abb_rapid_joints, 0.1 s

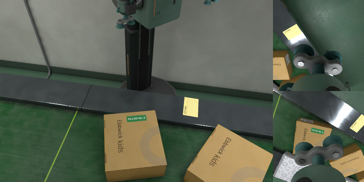R joints 157 -4 -63 89 -73 -67 12, 421 -462 481, 0 0 -100, 0 100 0, 40. L joints 154 -9 57 75 69 -72 -13, 458 -28 470, 0 0 -100, 0 100 0, 40. Torso joints 719. Camera 1084 -878 937, -56 40 -72, 57 82 1
T_ROB_R: MoveAbsJ [156.8,-3.7,-62.8,89.0,-73.5,-66.9,11.7], vmax, fine, tool0;
T_ROB_R: g_MoveTo 40.0;
T_ROB_L: MoveAbsJ [153.9,-8.6,56.6,75.1,68.8,-71.7,-12.5], vmax, fine, tool0;
T_ROB_L: g_MoveTo 40.0;
Set_torso [718.8];

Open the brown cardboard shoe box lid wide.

T_ROB_R: MoveAbsJ [156.3,-3.8,-62.9,89.3,-72.9,-66.2,12.0], vmax, fine, tool0;
